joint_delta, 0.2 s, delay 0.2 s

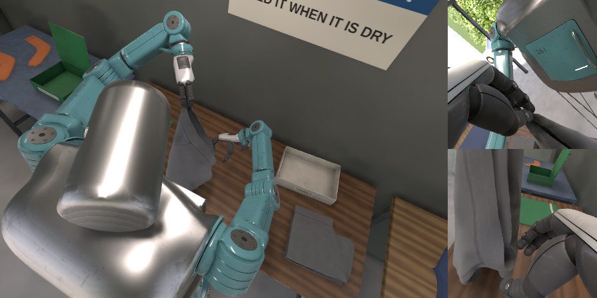R joints 50 4 -40 49 76 -84 -43, 447 -7 298, -45 11 -88, 24 97 0, 48, tips 15 15 124, 21 79 125, 4 79 125. L joints 80 26 -51 80 130 -107 -64, 371 100 614, -19 -20 -96, 68 68 -28, 0, tips 14 -45 122, 21 -53 124, 3 -53 124. Torso joints 586. Base. Camera -91 -225 1166, 54 20 -81, 47 -88 10

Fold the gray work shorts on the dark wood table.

R457519496585491503542499t500500500i500500500m500500500 L501500500500500499500500t506470482i498521489m502510494 B500500500
